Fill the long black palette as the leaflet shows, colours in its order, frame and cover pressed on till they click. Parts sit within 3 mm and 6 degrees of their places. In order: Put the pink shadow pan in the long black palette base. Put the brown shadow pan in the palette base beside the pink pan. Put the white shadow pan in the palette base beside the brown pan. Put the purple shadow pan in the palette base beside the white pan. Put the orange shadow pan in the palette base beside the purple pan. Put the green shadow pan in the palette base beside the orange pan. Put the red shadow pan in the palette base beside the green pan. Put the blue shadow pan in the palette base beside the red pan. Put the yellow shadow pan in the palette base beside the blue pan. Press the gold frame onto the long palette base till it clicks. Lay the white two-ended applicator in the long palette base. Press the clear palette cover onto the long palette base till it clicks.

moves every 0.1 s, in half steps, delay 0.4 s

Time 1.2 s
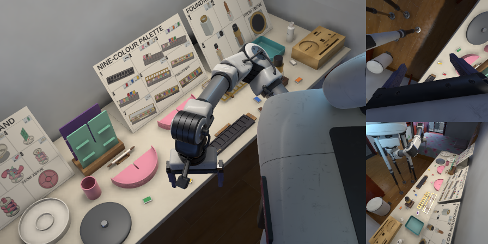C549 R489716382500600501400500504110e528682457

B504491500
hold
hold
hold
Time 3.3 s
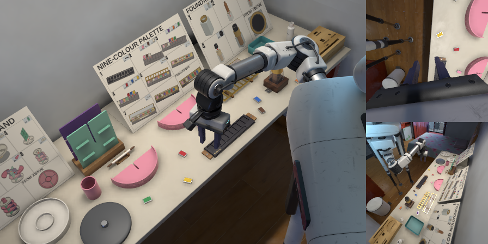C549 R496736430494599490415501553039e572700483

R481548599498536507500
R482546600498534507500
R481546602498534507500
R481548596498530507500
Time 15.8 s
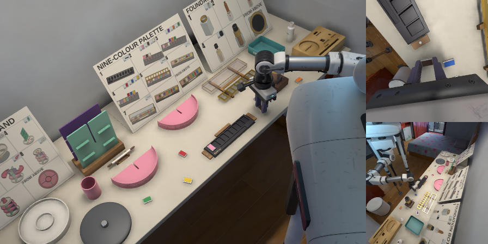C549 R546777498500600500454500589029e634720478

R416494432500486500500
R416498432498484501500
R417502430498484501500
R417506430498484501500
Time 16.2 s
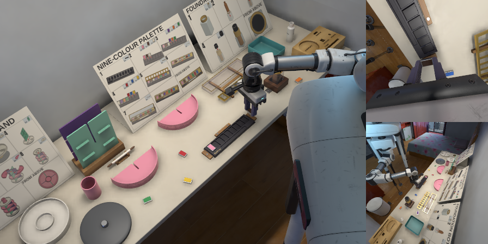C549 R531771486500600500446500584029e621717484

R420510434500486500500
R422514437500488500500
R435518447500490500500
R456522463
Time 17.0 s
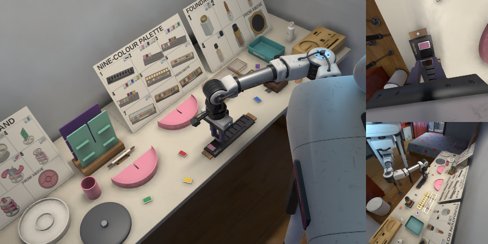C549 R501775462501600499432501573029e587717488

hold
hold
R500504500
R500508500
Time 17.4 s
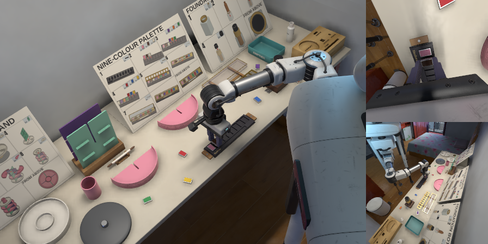C549 R500777461499600499431500572029e586719488

R500510500
R500510500
R500510500
R500508500
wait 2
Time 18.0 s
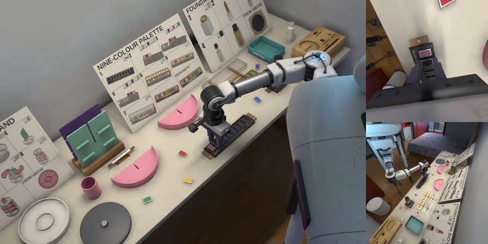C549 R500778461500600499431500572029e586719488

hold
R500500500502500499510
hold
R500500500500500500500
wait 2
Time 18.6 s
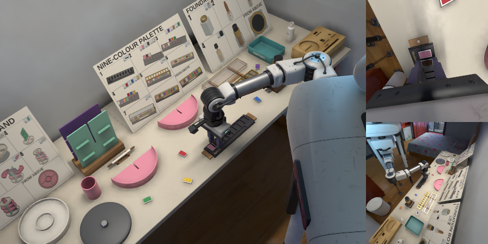C549 R500780461499600499431500572029e586720488

hold
hold
hold
R500492500
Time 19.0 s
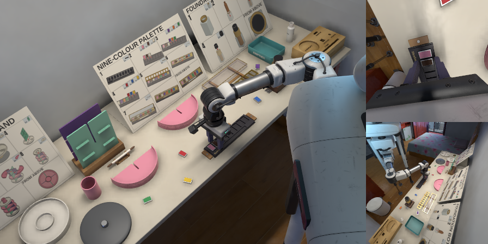C549 R500780461500600500431500573039e586720488

R499480506
R502470532500502500500
R507470561502504499500e516490500
R514476588502506499500
R516480604502506499500
R522482612502508499500
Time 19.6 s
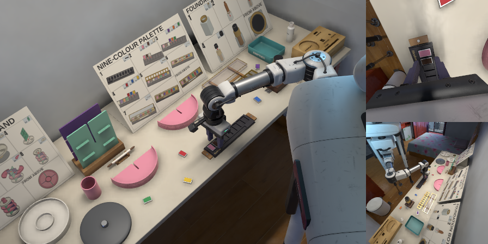C549 R500777462500600500431500572039e586719488

R527484611502508499500
R531486608502508499500
R536486607502508499500
R542486605502508499500
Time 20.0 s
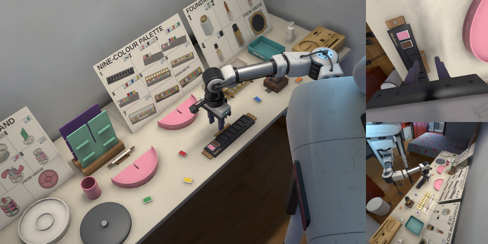C549 R503772480500600500434500575039e591717488

R546486604503508498500
R552484602503508498500
R558484599503508498500
R564486594502508499500
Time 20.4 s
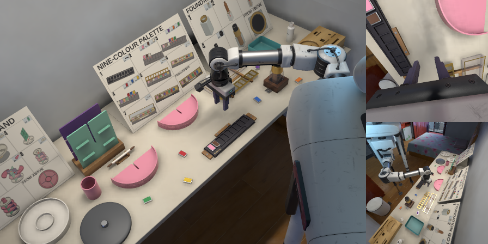C549 R509769502501600501439500579039e597715488

R568486589502508499500
R574486584502508499500
R579484581503508498500
R586486577503508498500e526496497
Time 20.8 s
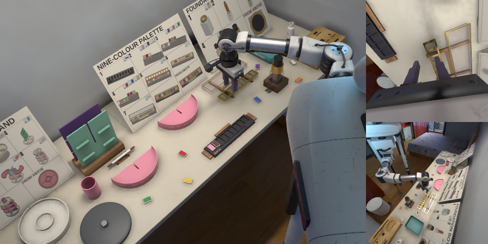C549 R522766524503600502444500583039e602712487

R587486572500508497500e528498493
R592488565500508497500e528496493
R597490561503508498500e531494494
R600494556503508498500e535500493
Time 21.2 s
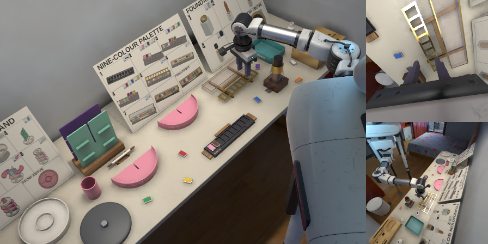C549 R538763541504600503448500586039e608710487

R602496552502508499500e532498495
R603500546500508497500
R606506541500506497500
R605510537502506499500
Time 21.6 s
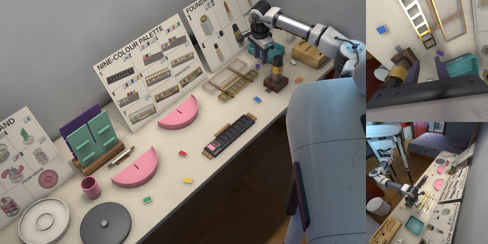C549 R555761552506600503453500588039e612710486

R599514532
R574522523502504499500
R547526514
R522522505
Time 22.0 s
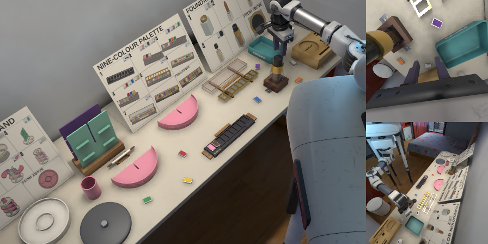C549 R576761561507600502457501590039e618710484

R508512501
hold
R497502500
hold
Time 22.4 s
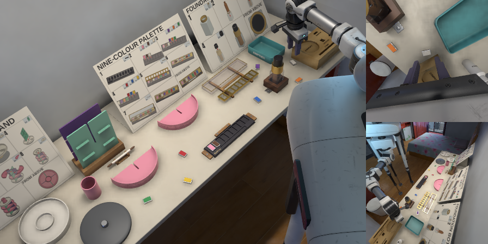C549 R590766565507600503459500591039e624712482

hold
hold
R500512500
R500528500
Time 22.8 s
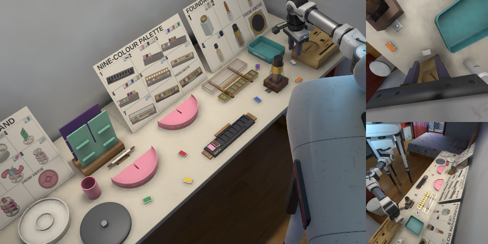C549 R590767565507600503459500591039e624712482

R500546500500498500500
R500554500
R499552498
R499540498
R500526500
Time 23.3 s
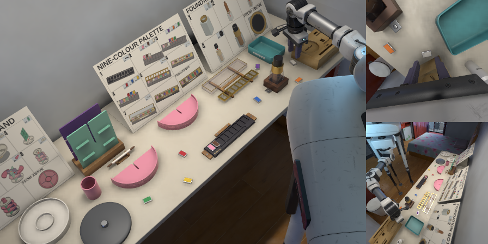C549 R589772565507600503459500591039e624715482

R500516500
R500508500
hold
hold
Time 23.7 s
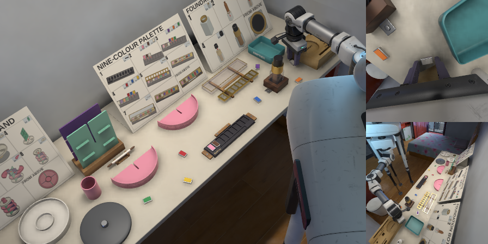C549 R589780565507600503458500591039e625718482

hold
R498500501500500500485
hold
R500500500
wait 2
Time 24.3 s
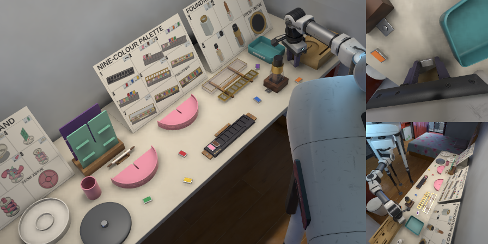C549 R589781565507600503458500591039e625720482

hold
R500494500
R500486500500500500492
R500464500
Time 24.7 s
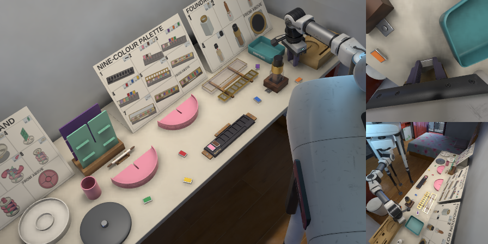C549 R589781565507600503458500591029e625720482

R498438501
R488418497
R467412490500498500500
R440432481499496498500
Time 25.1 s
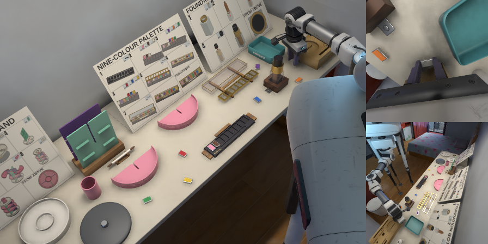C549 R589779565507600503458500591029e625719482

R411462471499494498500
R396488462500492500500
R393498452498492501500
R398500445498492501500
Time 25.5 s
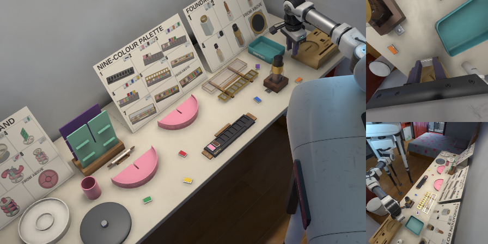C549 R585763564507600504458500591029e624712483

R402502437498492501500e481510505
R406506432500492500500e482508504
R411510425500492500500e481506505
R417512420500492500500e487506503
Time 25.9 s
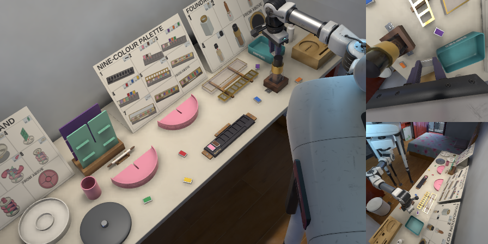C549 R565760556507600504453500588029e618709484

R423514415498490501500
R428514412498490501500
R433516408498492501500
R436514403498492501500
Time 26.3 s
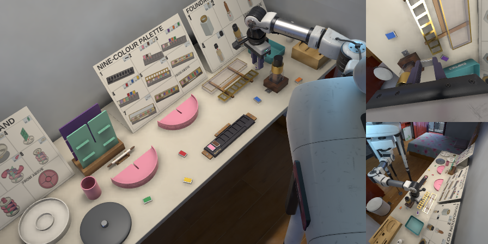C549 R544762540508600505447500585029e613710485

R442514401500492500500
R445514398500492500500
R448516398500492500500
R448516396497492500500
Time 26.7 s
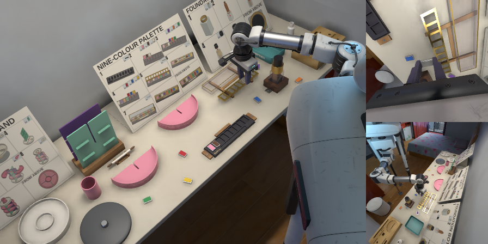C549 R532765524507600505443500582029e611711486

R451516396497492500500
R453516395498492501500
R455516395500492500500
R457516394500492500500e448512502
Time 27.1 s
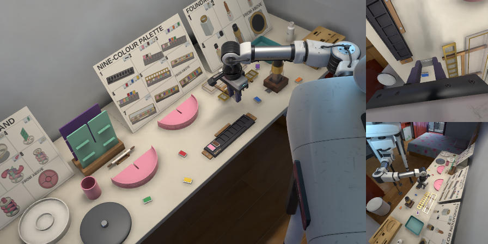C549 R520768500507600505438500578029e605712487

R457518397500492500500e443516502
R465522413498494501500
R475522439
R486522463
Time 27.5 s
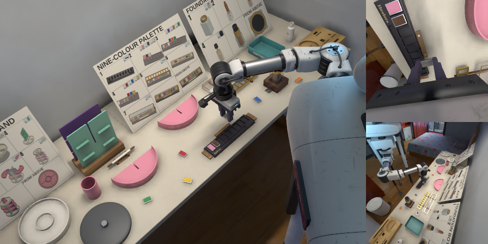C549 R510772479506600506433500575029e595713488

R493516485
hold
hold
hold
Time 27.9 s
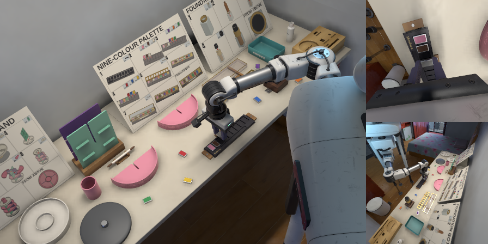C549 R505775466506600506431500573029e588715488

R500500500
hold
R499504498
R499508498
R499512498
R499510498
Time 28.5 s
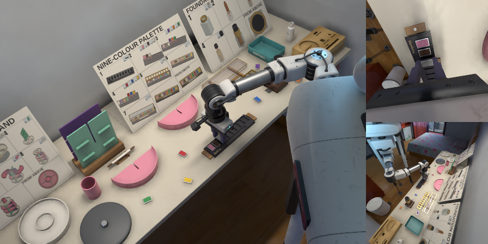C549 R504777465506600505431500573029e587717488

R500508500
R500506500
hold
R500502500
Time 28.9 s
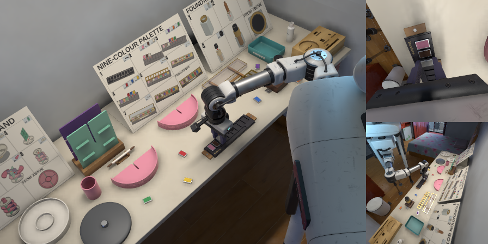C549 R504779465506600505431500573029e587717488

hold
hold
R500502500500500500510
hold
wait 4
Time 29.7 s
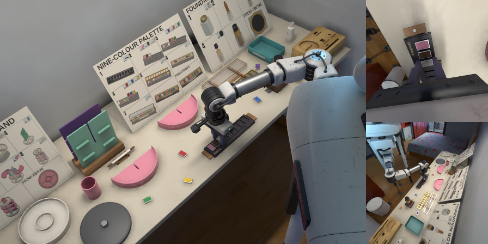C549 R504780465506600505431500573029e587718488

hold
hold
R500490500
R502480503500502500500
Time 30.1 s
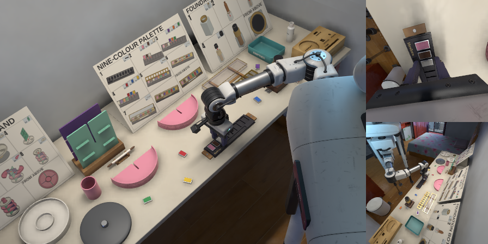C549 R504780465506600505431500573039e587718488

R514470527500508500500
R529466559498516501500
R541470587498524501500
R548478600498528501500
R551484607498530501500
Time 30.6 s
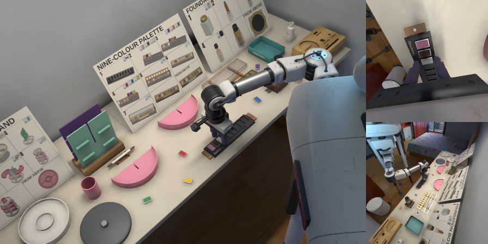C549 R505777465506600505432500573039e587717488

R551486610500530503500
R553490609500530503500e549504494
R551492607500530503500e539504495
R551496607498530501500e532506495
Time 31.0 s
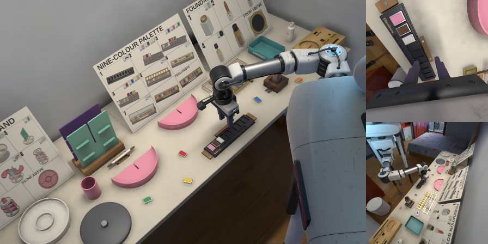C549 R514771485505600503448500585039e601714488

R551498610501530502500
R551502607501528502500
R553504609500528503500
R551506607500530503500
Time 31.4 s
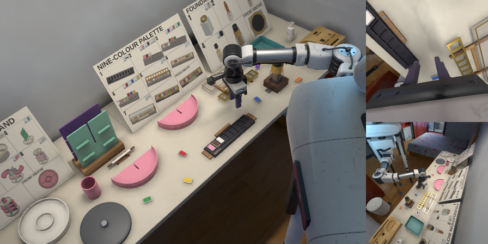C549 R525770507504600501467501594039e610714486

R551508607501530502500
R551510607501530502500
R551512607501530502500
R550514606501528502500
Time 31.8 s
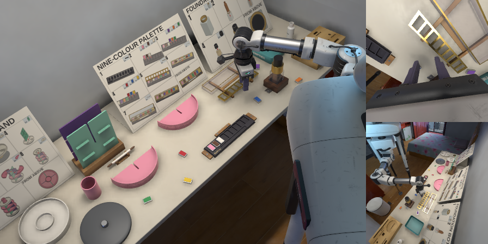C549 R534770527503600499484501599039e612715486

R546514601501524502500
R535518580503516500500
R524520553503508500500
R511516527
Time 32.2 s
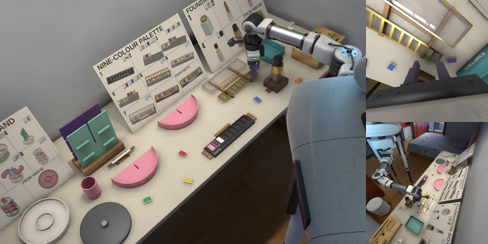C549 R546772551501600499508501600039e608716487

R503510510
hold
hold
hold
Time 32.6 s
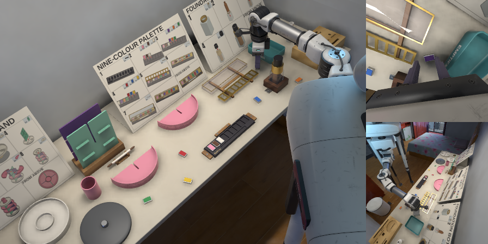C549 R552776563500600499516501599039e600718488

R498512501
R498522501
R497526500
R498520501
R500512500
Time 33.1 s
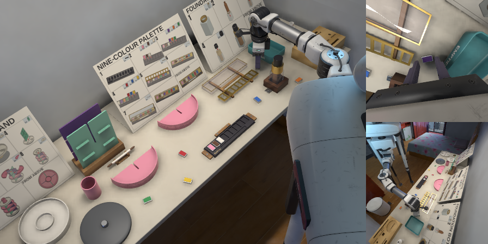C549 R551776563500600500515500599039e600718488

hold
hold
hold
R500500500500500500485
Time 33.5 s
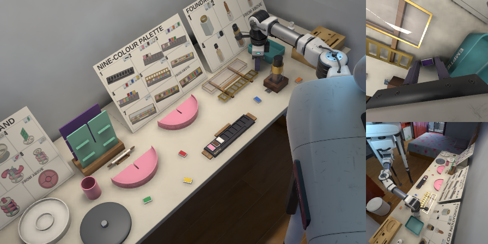C549 R551781563500600499515501599039e599720488

hold
hold
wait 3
R500498500
R498490501500500500492
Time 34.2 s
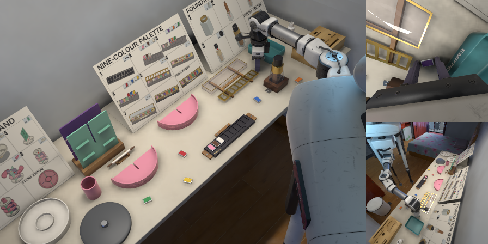C549 R551781563500600500515500599039e600720488

R498478497
R492456483500496500500
R484442464500490500500
R471448434500480500500
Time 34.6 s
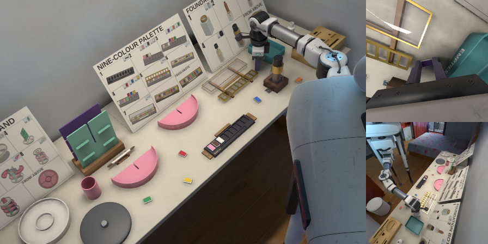C549 R551781563500600500515500599029e599720488

R458466408500474500500
R453480395498470501500e545496493
R452486390498468501500e536502494
R452490390497468500500
